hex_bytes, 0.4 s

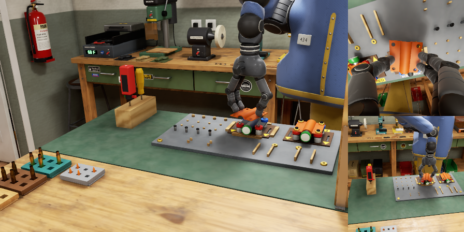R 220 408 1178, -1 100 0, -71 -1 70, 57, tips 0 -40 177, 15 40 179, -15 40 178. Camera 515, -2 34 94, 100 6 0

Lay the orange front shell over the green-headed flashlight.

64687D94D80E8134B1B8B800800800800800800800800800
